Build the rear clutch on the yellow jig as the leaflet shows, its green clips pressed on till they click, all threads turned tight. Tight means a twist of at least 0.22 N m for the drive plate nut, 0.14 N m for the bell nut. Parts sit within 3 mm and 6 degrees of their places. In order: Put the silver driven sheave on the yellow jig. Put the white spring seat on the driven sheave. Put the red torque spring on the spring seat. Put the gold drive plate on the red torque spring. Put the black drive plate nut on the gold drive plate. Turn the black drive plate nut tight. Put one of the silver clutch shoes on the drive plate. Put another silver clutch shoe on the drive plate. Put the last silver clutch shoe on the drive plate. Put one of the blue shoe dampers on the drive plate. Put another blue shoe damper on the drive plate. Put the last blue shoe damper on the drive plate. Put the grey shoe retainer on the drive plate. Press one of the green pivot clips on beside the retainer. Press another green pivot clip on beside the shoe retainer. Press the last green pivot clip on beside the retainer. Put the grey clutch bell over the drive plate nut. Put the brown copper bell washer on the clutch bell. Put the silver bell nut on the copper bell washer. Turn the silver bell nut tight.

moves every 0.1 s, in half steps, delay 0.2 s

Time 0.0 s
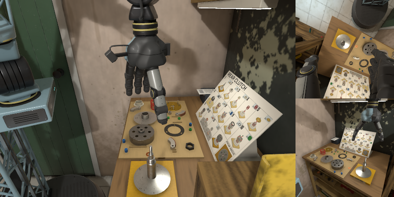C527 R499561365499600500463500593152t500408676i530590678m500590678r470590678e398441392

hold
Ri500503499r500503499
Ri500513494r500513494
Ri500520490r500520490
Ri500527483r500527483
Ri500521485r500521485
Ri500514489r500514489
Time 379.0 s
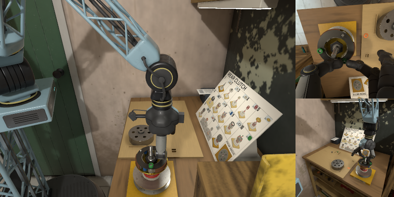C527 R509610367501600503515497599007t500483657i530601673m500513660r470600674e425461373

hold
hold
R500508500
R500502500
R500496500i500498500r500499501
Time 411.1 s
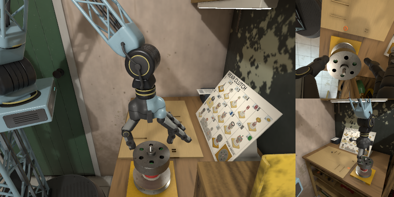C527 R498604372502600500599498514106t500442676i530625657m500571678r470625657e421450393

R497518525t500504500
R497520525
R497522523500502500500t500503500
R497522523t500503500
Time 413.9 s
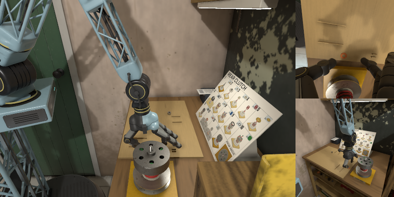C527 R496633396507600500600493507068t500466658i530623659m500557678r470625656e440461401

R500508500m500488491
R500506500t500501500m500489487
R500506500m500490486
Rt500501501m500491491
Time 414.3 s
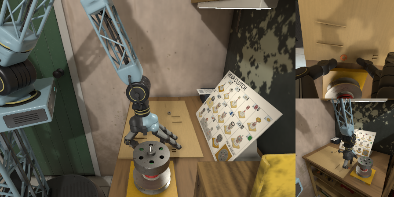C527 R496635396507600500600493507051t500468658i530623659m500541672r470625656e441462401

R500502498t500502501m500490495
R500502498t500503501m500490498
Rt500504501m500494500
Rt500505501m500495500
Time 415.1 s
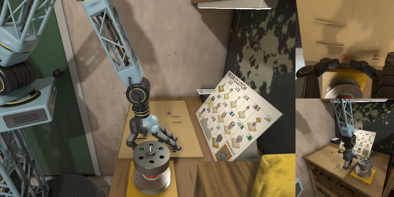C527 R496636396507600500600493507023t500475657i530622659m500521658r470624657e442462401

Rt500511495i500499501m500481491r500496503
Rt500502500i500503497m500501501r500501499
Rr500503497
Rm500511505r500505496
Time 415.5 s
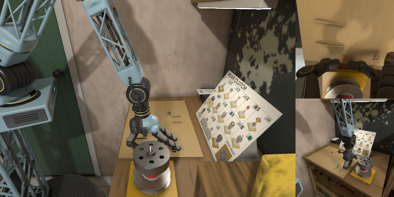C527 R496636396507600500600493507009t500479655i530621660m500511655r470621661e442462401

Ri500504496r500504496
hold
Rr500501499
Ri500503497
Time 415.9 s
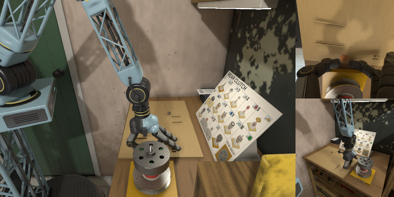C527 R496636396507600500600493507022t500476658i530622660m500522660r470624658e442462401

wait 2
R498510500502502498500
R498520500i500503497
R500524500
R500522500
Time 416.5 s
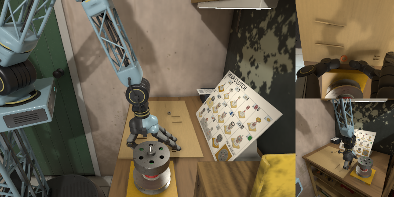C527 R496639396508600501599492506023t500476658i530620661m500522660r470625657e443463400

R500518500i500503497
R500514500
Ri500503497
Ri500503497
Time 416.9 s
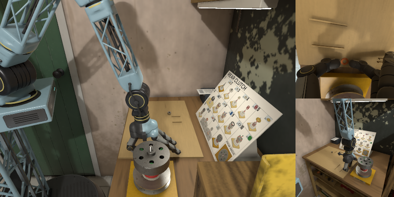C527 R496642396508600501600492506022t500477657i530619662m500522660r470625657e445466400

Rt500498502i500506494
hold
Rt500498503
Rt500497503
Rt500497504
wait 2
Rt500496504
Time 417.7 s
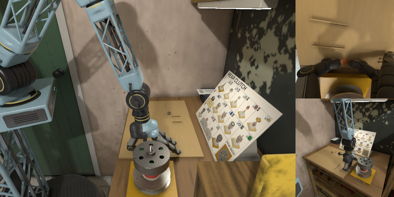C527 R496642396508600501600492506022t500477657i530619662m500522660r470625657e445466400

R500504500
hold
Rt500499502m500498500
Rt500504501m500495500
Rt500504500
Rt500504500m500495500
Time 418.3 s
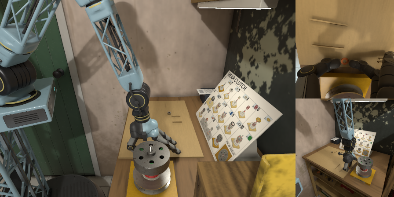C527 R496641396508600501600492506021t500477658i530619662m500521660r470625657e445466400

Rm500495500
Rt500499501m500496500
Rt500499500i500505496m500499499r500498502
Rt500501500i500501499m500497499r500494505
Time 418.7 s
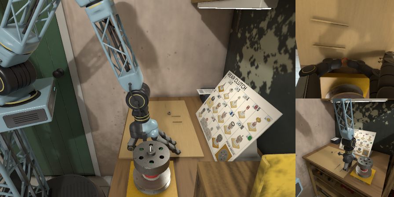C527 R496642396508600501600492506011t500481657i530619662m500515660r470625657e445466400

Ri500498501m500497499r500493506
Ri500496503r500493506
Rt500502500i500498502r500492506
Rm500498500r500495504
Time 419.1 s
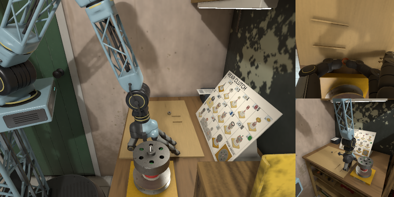C527 R496642396508600501599492506007t500482656i530615665m500511659r470619662e445466400

Ri500501499
Rt500501501r500497502
R500500500t500502501i500499501r500499500
Ri500497502
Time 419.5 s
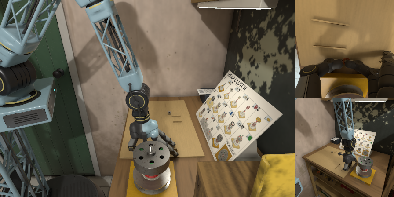C527 R496642396508600501599492506003t500483656i530614666m500509658r470614666e445466400

R500502500t500501502i500509492m500503502r500512491
R500502500500498500500t500501502i500508493r500513490
Ri500511491m500503501
hold
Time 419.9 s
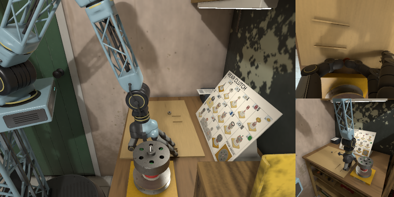C527 R496642396508600501599492506001t500485657i530616664m500510659r470619662e445466400

Rm500502501
R500500500m500502501
Rt500498502
hold
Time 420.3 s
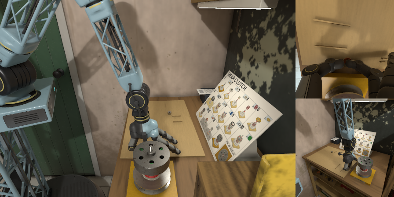C527 R496642396508600501599492507002t500487657i530625657m500512660r470624657e445466400

Rm500500501
Rm500499500
Rt500498501
hold
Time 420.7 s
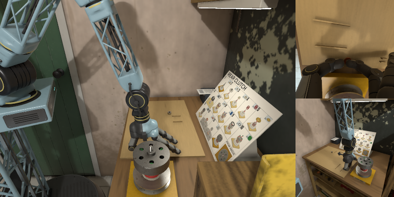C527 R496641396508600501599492507004t500486658i530625657m500513660r470624657e445465400

R500506500
Rt500498501
R500506500
hold
Rm500501501
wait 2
Rt500497502
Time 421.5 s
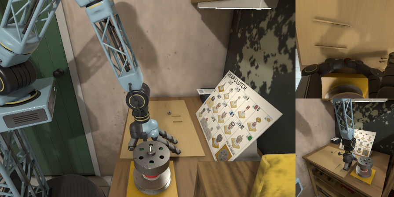C527 R496642396508600501599492507003t500486657i530625657m500512660r470624657e445466400

hold
R500500500m500502501
hold
Rm500501501
hold
R500500500m500499500
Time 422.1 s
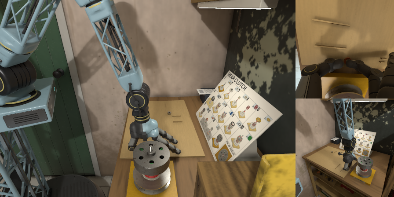C527 R496641396508600501599492507005t500484658i530625657m500513660r470624657e445465400

hold
Rt500499501
hold
R500500500
Rt500500501
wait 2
Rt500499500m500501500
Rt500495500m500505500
Rt500491500m500508500
Rt500488500m500508500
Rt500489500
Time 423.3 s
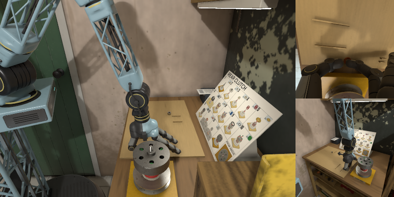C527 R496641396508600501599492507009t500482658i530625657m500515660r470624657e445465400

Rt500492500
Rt500495500
Rt500498500
hold
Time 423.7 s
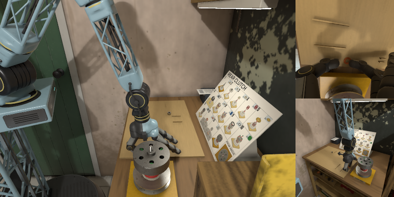C527 R496641396508600501599492507026t500472658i530625657m500521660r470624657e445465400

R500492500t500501501
R500484500t500502501
R500476500t500504501
R498476500t500504500
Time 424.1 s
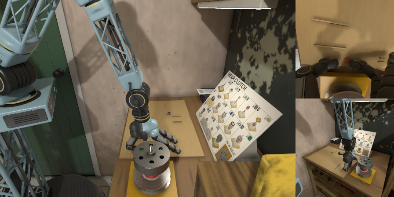C527 R496640396508600501599492507027t500472658i530625657m500522660r470624657e444464400

R498484500
hold
hold
R510506500
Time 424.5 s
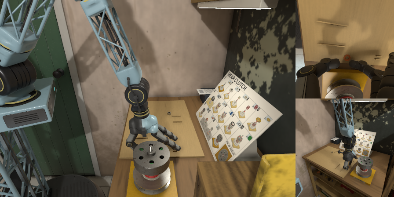C527 R496636396508600501599492507023t500475658i530625657m500522660r470624657e441462400

R516512500
R515520501
R506524501
R500520500
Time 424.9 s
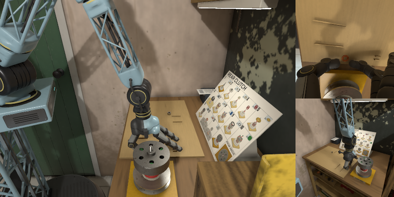C527 R498639396508600501599492507023t500475658i530625657m500522660r470624657e444464400

R500516500
hold
R500506500
hold
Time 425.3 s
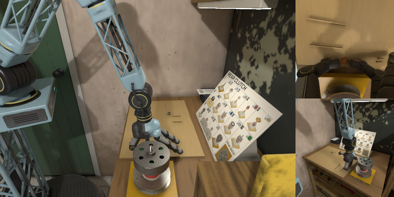C527 R498642396508600501599492507022t500477657i530625657m500522660r470624657e446466400

hold
Rt500499502
hold
Rt500498503
hold
Rt500497503
Rt500501502m500496500
Rt500503501m500495500
Rt500504501m500495500
Rm500494500
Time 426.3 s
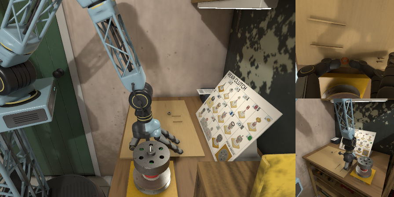C527 R498642396508600501599492507017t500478657i530625657m500519660r470624657e446466400

Rt500498501m500499499
Rt500499500i500497502m500495497r500499501
Ri500493506r500495504
Rt500501500i500493506m500494497r500493506
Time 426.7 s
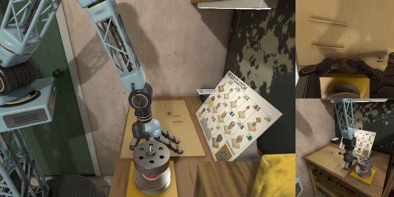C527 R498642396508600501599492507015t500480657i530624657m500518661r470624657e446466400

Ri500492506r500493506
Ri500492506m500495498r500493506
Ri500493505r500495503
Ri500493505r500498501
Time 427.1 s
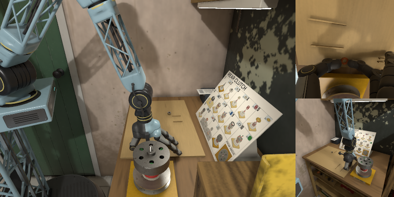C527 R498642396508600501599492507015t500479656i530615665m500517661r470617663e446466400

Rr500498501
R500502500m500495497r500494504
R500490500
R500474498
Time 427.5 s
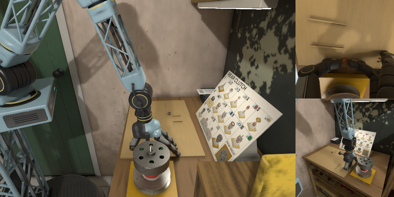C527 R498642396508600501599492507015t500479656i530608670m500517661r470613666e446466400

R499448494500498500500
R499428486
R501410475500496500500r500498501
R502402463500494500500
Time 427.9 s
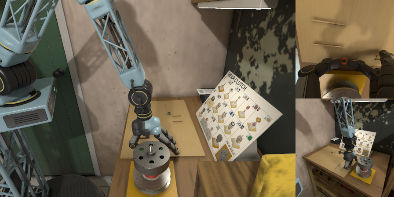C527 R499635395508600501599492508015t500478658i530607670m500516660r470607670e439461400

R502398452500492500500
R503400448500492502500
R504402444500494502500
R505406439500494500500
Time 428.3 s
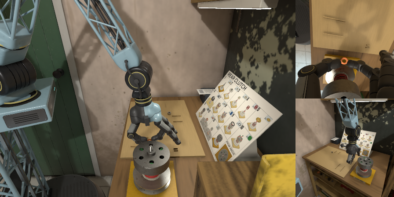C527 R499615388508600501599492512015t500478658i530607670m500516660r470605671e424451397

R503416430500494500500
R503432423500494500500
R503464421500496502500
R503496430500496502500m500497499
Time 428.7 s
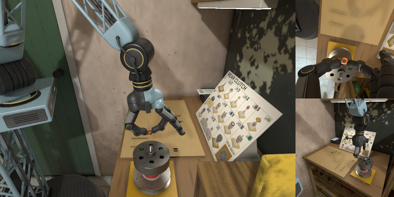C527 R499597375508600501598492516015t500478658i530607670m500516660r470605671e413446394

R502520452
R503530475498498500500
R499524494
R500516500
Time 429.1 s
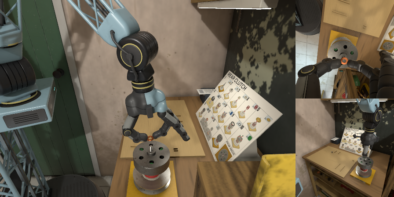C527 R500596363507600502598493519015t500478658i530607670m500516660r470605671e415448389

hold
R500502500
hold
hold
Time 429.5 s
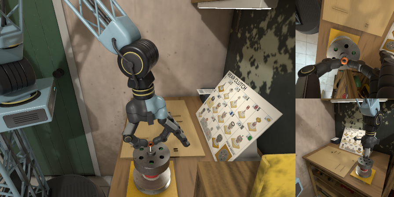C527 R500599362507600501598493519015t500478658i530607670m500516660r470605671e416449389

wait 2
R502500498t500503498
R502502498
R502506498
R500510500
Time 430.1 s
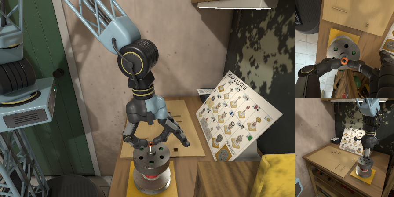C527 R500599362507600501598493519015t500479657i530607670m500517660r470605671e416449388

R500512500
R500512500
R500512500
R500512500500500498500
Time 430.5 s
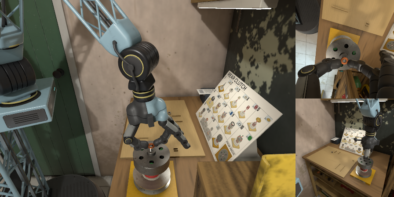C527 R500601362507600501598493519015t500479657i530607670m500517660r470605671e418450388

R500510500
R500510500
R500510500
R500512500
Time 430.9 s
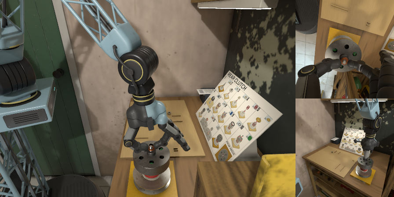C527 R500603362508600501598492519015t500479657i530607670m500517660r470605671e418451387

hold
hold
hold
hold
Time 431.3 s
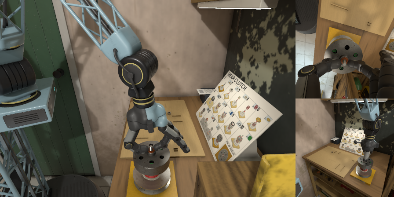C527 R500605362508600501598492519015t500479657i530607670m500517660r470605671e419451387

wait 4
Rt500502499m500497499
Rt500501500m500499500
Rt500499500m500501500
hold
Rt500498500m500502500
Rt500498500m500502500
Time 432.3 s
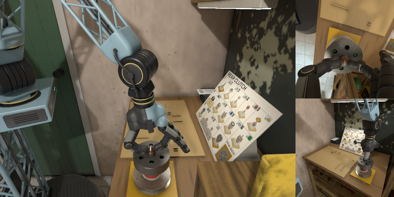C527 R500605362508600501598492519016t500479657i530607670m500518661r470605671e419451387

Rt500496500m500504500
Rt500495500
hold
R500492500t500496501
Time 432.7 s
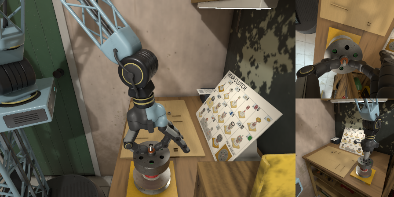C527 R500605362508600501598492519022t500476656i530607670m500521661r470605671e419451387

R500478500500498500500t500499501i500505497m500501500r500505497
R501456506t500502501i500511492r500512492
R501436514i500512491r500515490
R509434539t500501500i500510492m500501499r500512491
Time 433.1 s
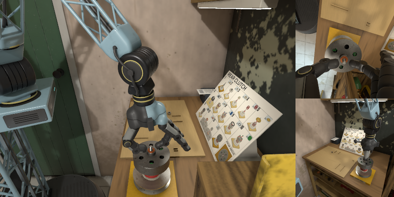C527 R500601362508600501598492520026t500473657i530612667m500522661r470610668e417450388

R514450573500500502500i500507494r500508494
R520476600501500504500i500505496
R526496613r500502498
R524512616501500504500r500502498
